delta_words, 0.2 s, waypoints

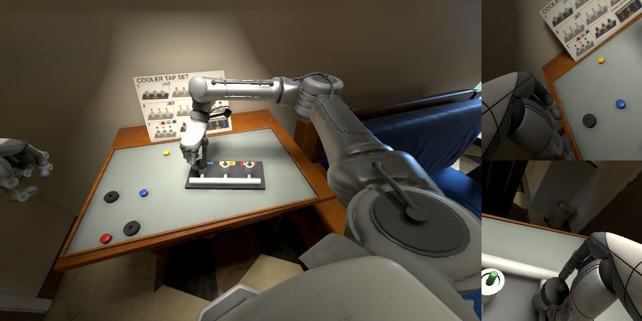R -147 418 416, -1 100 0, -39 0 -92, 24, tips 14 22 134, 17 78 135, 7 47 80, -10 43 71. L -437 284 215, 0 100 0, 24 0 -97, 15, tips 16 -28 122, 18 -73 123, 7 -47 80, -11 -44 71. Base. Camera 509, 0 70 71, 100 0 0

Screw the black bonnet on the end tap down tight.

R near 1 cw 4 tipright 1 close 1t500499500i500496500m500500500r500500499 L right 0 tipaway 0 open 1t500500500i500500500m500500500r500500500 B500500500
